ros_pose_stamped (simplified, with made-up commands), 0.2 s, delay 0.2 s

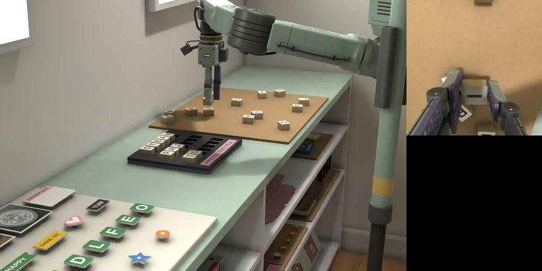R 698 207 79, 1 0 -100, -67 75 0, 29. Base. Camera -854 1239 547, 80 -52 -30, -54 -84 0
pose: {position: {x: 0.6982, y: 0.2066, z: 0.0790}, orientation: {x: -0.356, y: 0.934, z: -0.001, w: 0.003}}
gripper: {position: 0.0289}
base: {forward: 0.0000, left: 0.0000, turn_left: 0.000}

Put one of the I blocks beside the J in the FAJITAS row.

pose: {position: {x: 0.6169, y: 0.2963, z: 0.0791}, orientation: {x: -0.623, y: 0.782, z: 0.001, w: 0.001}}
gripper: {position: 0.0000}
base: {forward: -0.0002, left: 0.0001, turn_left: 0.000}
